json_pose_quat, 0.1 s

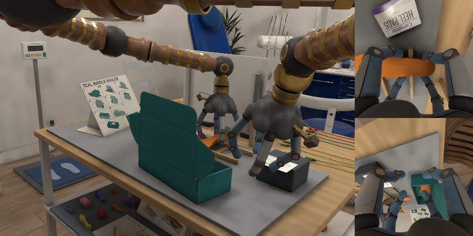R 583 -219 981, 5 34 -94, -60 76 24, 70, tips 0 -45 179, 45 0 179, 0 44 179, -44 0 179. L 850 176 863, 0 0 -100, 60 80 0, 78, tips 0 45 178, 54 3 177, -3 -53 177, -47 -2 178. Base. Camera -35 -683 1308, 59 75 -29, 79 -61 3
{"right": {"position": [0.583, -0.219, 0.981], "rotation": [0.079, -0.306, 0.936, 0.154], "gripper": 0.070, "thumb": [0.000, -0.045, 0.179], "index": [0.045, 0.000, 0.179], "middle": [0.000, 0.044, 0.179], "ring": [-0.044, 0.000, 0.179]}, "left": {"position": [0.850, 0.176, 0.863], "rotation": [0.001, 0.318, 0.948, 0.000], "gripper": 0.078, "thumb": [0.000, 0.045, 0.178], "index": [0.054, 0.003, 0.177], "middle": [-0.003, -0.053, 0.177], "ring": [-0.047, -0.002, 0.178]}, "base": [0.000, 0.000, 0.000]}

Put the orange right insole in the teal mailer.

{"right": {"ring": [-0.045, 0.000, 0.179]}, "left": {"gripper": 0.058, "thumb": [0.000, 0.035, 0.174], "index": [0.041, -0.001, 0.174], "middle": [0.001, -0.042, 0.175], "ring": [-0.029, 0.003, 0.172]}}
